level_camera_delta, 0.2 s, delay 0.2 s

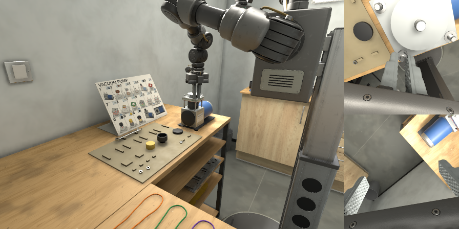R 376 -88 1179, -1 100 0, -91 -1 -41, 110. L 129 252 988, 0 100 0, 95 0 30, 12. Base. Camera 444, 0 34 94, 100 0 0

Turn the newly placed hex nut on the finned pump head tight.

R500500500 L495500502500618500496 B500500500
